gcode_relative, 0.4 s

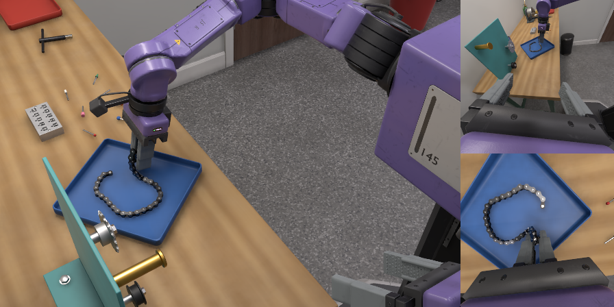R 455 -453 32, 22 -1 -97, -6 -100 0, 14. L 396 53 219, 19 -86 -47, -93 -1 -36, 94. Camera 724 232 766, -41 -58 -71, -81 58 -1

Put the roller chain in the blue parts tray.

T1 G91 G1 X0.0 Y-0.1 Z-0.3 A0.0 B0.0 C0.0 S43.7
